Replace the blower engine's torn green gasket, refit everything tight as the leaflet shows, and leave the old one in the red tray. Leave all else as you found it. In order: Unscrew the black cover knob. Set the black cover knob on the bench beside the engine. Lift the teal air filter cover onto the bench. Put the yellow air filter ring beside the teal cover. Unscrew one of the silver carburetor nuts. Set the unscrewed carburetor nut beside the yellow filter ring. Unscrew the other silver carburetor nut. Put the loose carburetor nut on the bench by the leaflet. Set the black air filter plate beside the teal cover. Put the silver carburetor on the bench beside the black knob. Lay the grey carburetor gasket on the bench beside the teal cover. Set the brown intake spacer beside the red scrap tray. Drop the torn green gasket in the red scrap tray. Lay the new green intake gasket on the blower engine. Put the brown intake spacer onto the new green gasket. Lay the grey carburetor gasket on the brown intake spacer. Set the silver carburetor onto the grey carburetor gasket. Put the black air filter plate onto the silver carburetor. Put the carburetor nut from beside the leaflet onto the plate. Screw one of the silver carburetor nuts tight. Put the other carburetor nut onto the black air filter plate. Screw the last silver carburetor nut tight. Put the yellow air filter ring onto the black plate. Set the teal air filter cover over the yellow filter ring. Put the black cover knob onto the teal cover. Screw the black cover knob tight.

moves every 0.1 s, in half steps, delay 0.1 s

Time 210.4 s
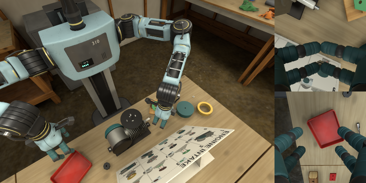C552 R424626288501600500554500416054t518465631i519535631m481534631r481465631e349572307 L522657325499600500556501583000t519507609i519493608m481492609r481508609e544585396

L547602521499568498500
L528590514499544498500e498536501
L513576508t500498499i500503498m500504497r500496497e494528495
L503558503t500497498i500504497m500505496r500495496e493524492
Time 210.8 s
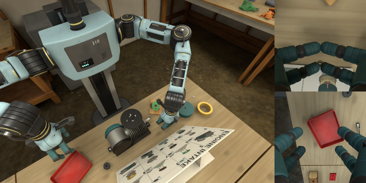C552 R424626288500600500554500416054t518465631i519535631m481534631r481465631e349571307 L530675328500600500583500555000t519507608i519493608m481492609r481508609e545594398

L501542502e494518489
L499526503t500500501i500500501m500502499r500498499
L501512502498500501500t500500501i500500501
hold
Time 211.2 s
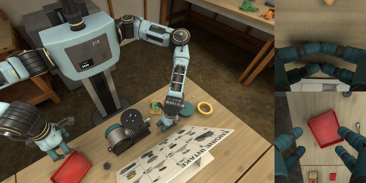C552 R424626288501600500554500416054t518465631i519535631m481534631r481465631e349572307 L530681328500600500584500555000t519507608i519494608m481492609r481508609e544596397

Lt500500499
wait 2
Li500500499r500499499
Lt500502500i500498500m500499499r500501499
Lt500505501i500494501m500496500r500504500
Lt500507501i500492501m500494500r500506500
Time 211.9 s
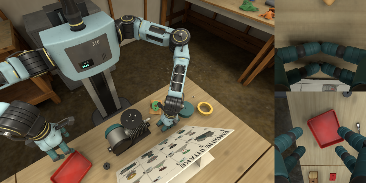C552 R424626288500600500554500416054t518465631i519535631m481534631r481465631e349572307 L530681328500600499584500555000t519509608i519492608m481491608r481509608e544596398

Lm500494501r500506501
L498498501
hold
hold
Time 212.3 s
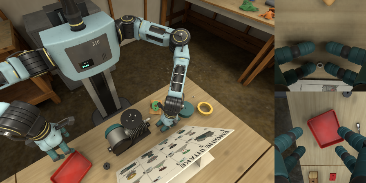C552 R424626288500600500554500416054t518465631i519535631m481534631r481465631e349572307 L530681328500600500584500555013t519515609i519485609m481485609r481514609e544597398

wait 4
L501496502
L501490502
L501480502
L499466503
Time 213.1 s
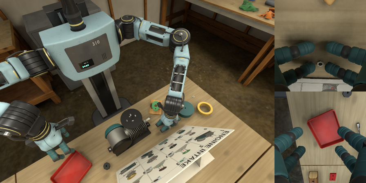C552 R424626288500600500554500416054t518465631i519535631m481534631r481465631e349572307 L530680328500600499584500555014t519515609i519485609m481485609r481515609e544596398

L499456503
L499458503
L501466502
L499480503
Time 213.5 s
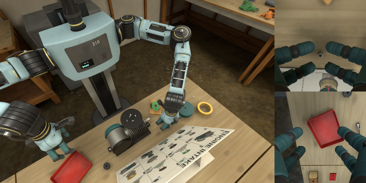C552 R424626288500600500554500416054t518465631i519535631m481534631r481465631e349572307 L530674328500600499584500555014t519515609i519485609m481485609r481515609e545594399

hold
hold
hold
L501498502t500501500i500499500m500499500r500501500
L496490501500496500500t500511501i500489501m500489501r500511501
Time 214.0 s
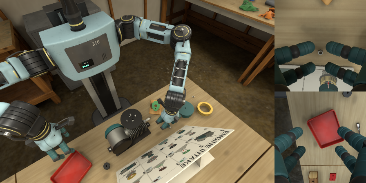C552 R424626288500600500554500416054t518465631i519535631m481534631r481465631e349572307 L530672328500600499584501555014t519515609i519485609m481485609r481515609e545593399

L492480501500492500500t500523511i500476513m500476513r500524513
L485462499500486500500t500529520i500465522m500465522r500535522
L478448497500480500500t500532519i500466519m500466519r500534519
L471432495500472500500e497470490
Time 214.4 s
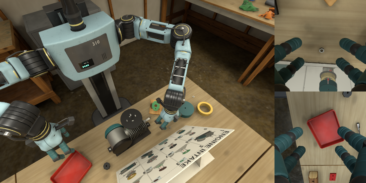C552 R424626288500600500554500416054t518465631i519535631m481534631r481465631e349572307 L529669327500600499581500559066t519541625i519459626m481459626r481541626e545592399

L464418493502464499500t500513503i500488502m500488502r500513502e494462489
L457408491502458499500i500495500m500495500r500505500e490454482
L451404490502452499500
L446402488500448500500
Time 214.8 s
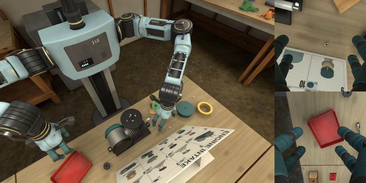C552 R424626288500600500554500416054t518465631i519535631m481534631r481465631e349571307 L523656326500600500567500574100t519559631i519442631m481442631r481558631e545586398

L444400488500444500500
L441402487500442500500
L438404488500438500500
L433408486501434502500
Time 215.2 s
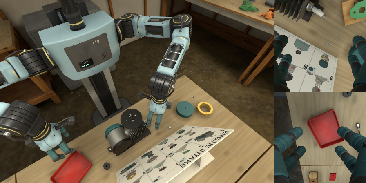C552 R424626288500600500554500416054t518465631i519535631m481534631r481465631e349572307 L514640324501600500541500591101t519559631i519442631m481441631r481558631e542579395

L428414485501430502500e465452463
L423428483501424502500
L421442483500420500500
L421458483500422500500
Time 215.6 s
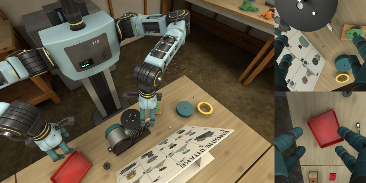C552 R424626288500600500554500416054t518465631i519535631m481534631r481465631e349572307 L502626321500600500501500600101t519559631i519441631m481441631r481558631e537572390

L426472484500426500500
L435486487500434500500
L444496490498444501500e468484472
L458504494498458501500
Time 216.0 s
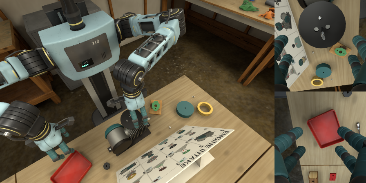C552 R424626288500600500554500416054t518465631i519535631m481534631r481465631e349572307 L490622318501600501461500592101t519559631i519441631m481441631r481558631e531568384

L472508496498470501500
L483508499
hold
L499502503
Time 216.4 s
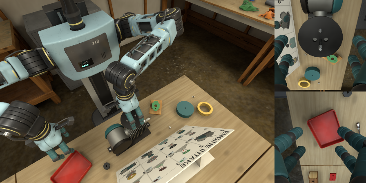C552 R423626288501600500554500416054t518465631i519535631m481534631r481465631e349572307 L485623317500600500446500584101t519559631i519441631m481441631r481558631e527566381

hold
hold
L501510504
L502524506
L502542506
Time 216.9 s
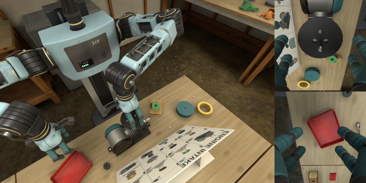C552 R423626288501600500554500416054t518465631i519535631m481534631r481465631e349572307 L485624317500600500446500584101t519559631i519441631m481441631r481558631e527566381

L502552506
L501548504
L501536504
L501520504
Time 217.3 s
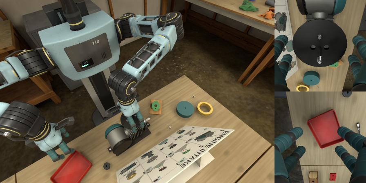C552 R424626288501600500554500416054t518465631i519535631m481534631r481465631e349572307 L485632317500600500446500584101t519559631i519441631m481441631r481558631e528570380

hold
L501502502
hold
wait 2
Lt500489500i500511500m500511500r500489500
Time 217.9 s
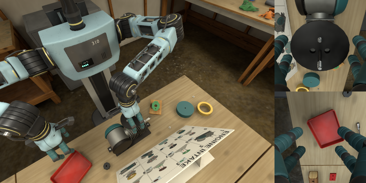C552 R424626288501600500554500416054t518465631i519535631m481534631r481465631e349572307 L485634317500600500446500584101t519559631i519441631m481441631r481558631e529571380

Lt500497500i500506501m500506501r500494501
Lt500497500i500504500m500504500r500496500
Lt500496500i500505500m500504500r500495500
Lt500496500i500504500r500496500
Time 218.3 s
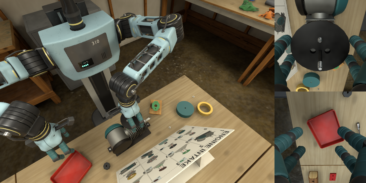C552 R424626288501600500554500416054t518465631i519535631m481534631r481465631e349572307 L485634317500600500446500584090t519554631i519447631m481448631r481552631e529571380

Lt500496500i500504500m500504500r500496500
Lt500499500i500505500m500504500r500496500
Lt500494501i500512501m500511501r500489501
Lt500489501i500519501m500518501r500482501
Lm500518501r500481501
L499494504
L499488504
L501478504
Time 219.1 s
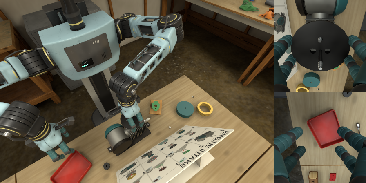C552 R424626288501600500554500416054t518465631i519535631m481534631r481465631e349572307 L485633317500600500446500584083t519550632i519450631m481451631r481550631e529571380

L501470504
L501466504
L501468502
L501474502
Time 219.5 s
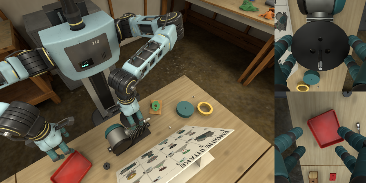C552 R423626288501600500554500416054t518465631i519535631m481534631r481465631e349572307 L485629317500600500446500584083t519550632i519450631m481451631r481550631e528570381

hold
hold
hold
hold
L513494506e504494507
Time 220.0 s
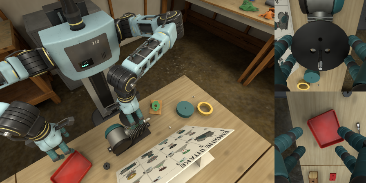C552 R424626288501600500554500416054t518465631i519535631m481534631r481465631e349572307 L485627317500600500446500584083t519550632i519450631m481451631r481550631e528569381

L529492512501504502500e514494519
L558490524501508502500
L586494532501512502500
L611502540500516500500
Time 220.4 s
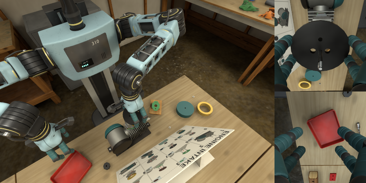C552 R423626288501600500554500416054t518465631i519535631m481534631r481465631e349572307 L491626319500600500448500586083t519550632i519450631m481451631r481550631e530568383

L625512544500518500500
L633526548500520500500e553522575
L633536548500520500500
L630546547502520499500
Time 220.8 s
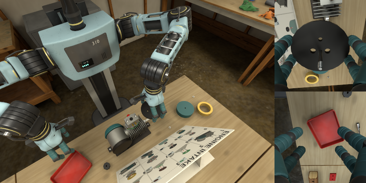C552 R424626288501600500554500416054t518465631i519535631m481534631r481465631e349572307 L511628325499600500458500591083t519550632i519450631m481451631r481550631e540571395

L630548547501520497500
L630552547501520497500
L630550547499518498500e523526560
L630550545499518498500
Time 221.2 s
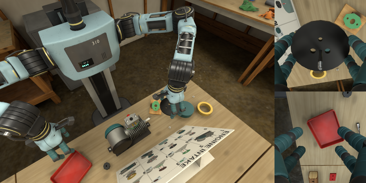C552 R424626288501600500554500416054t518465631i519535631m481534631r481465631e349572307 L532636332499600500468499595083t519550632i519450631m481451632r481550631e546576406

L630550545499518498500
L630550545499520498500
L630550547499520498500
L630550547499520498500
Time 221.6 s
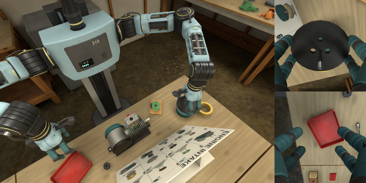C552 R424626288501600500554500416054t518465631i519535631m481534631r481465631e349572307 L554644339499600500479500598083t519550632i519450631m481451632r481550631e549581415

L628550545499518498500e504522507
L620548541499518498500
L609542539499516498500
L585532530499512498500
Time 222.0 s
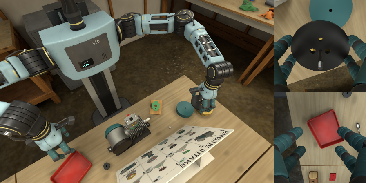C552 R424626288500600500554500416054t518465631i519535631m481534631r481465631e349572307 L575653346499600500489500599083t519550632i519450631m481451632r481550631e550585418

L562522522501508497500
L533510511499506498500
L514504506
hold
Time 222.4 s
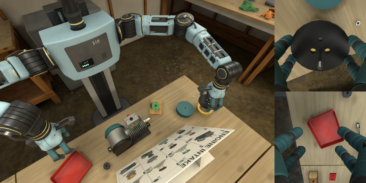C552 R424626288500600500554500416054t518465631i519535631m481534631r481465631e349572307 L585657349499600500494500600083t519550632i519450631m481451632r481550631e550588416

L498498501499500498500
L498498501
hold
L498504501
L500514500
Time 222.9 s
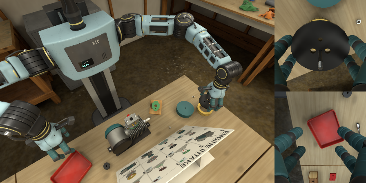C552 R424626288500600500554500416054t518465631i519535631m481534631r481465631e349572307 L585657349499600500495500600083t519550632i519450631m481451632r481550631e550588416

L500530500501500497500
L500550500
L498562501
L498558501
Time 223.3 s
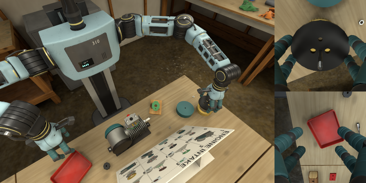C552 R424626288500600500554500416054t518465631i519535631m481534631r481465631e349572307 L585661349500600501495499600083t519550632i519450631m481451632r481550631e550589415

L499548503
L499534503
L499522503
hold
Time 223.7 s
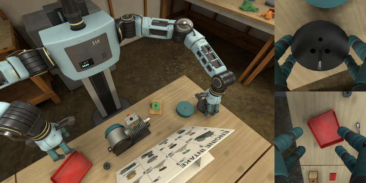C552 R424626288500600500554500416054t518465631i519535631m481534631r481465631e349572307 L586670349500600501495499600083t519550632i519450631m481451632r481550631e550593413

hold
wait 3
L498498501
L496498499
hold
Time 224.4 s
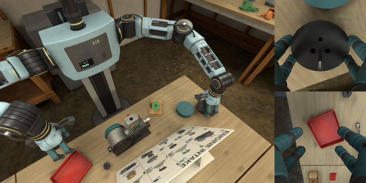C552 R424626288500600500554500416054t518465631i519535631m481534631r481465631e349572307 L585671349501600501495500600083t519550632i519450631m481451632r481550631e550594413

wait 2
Li501518500m501517500r501482500
hold
R501500502 Lt499492501i501514501m501513501r501486501
R508500506 Lt500497500i500505500m500504500r500495500
R523498514 Lt500501500i500499500m500499500r500501500
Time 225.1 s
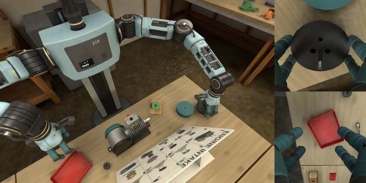C552 R424626288500600500554500416054t518465631i519535631m481534631r481465631e349572307 L585671349501600501495500600083t519550632i519450631m481451631r481550631e550594413

R546498525 Lt500503500i500497500m500497500r500503500
R571498538 L498496501t500505500i500495500m500495500r500505500
R593498548e589462476 L499484503t500507500i500493500m500493500r500507500e499488498
R608496556e608458478 L496470501t500505500i500495500
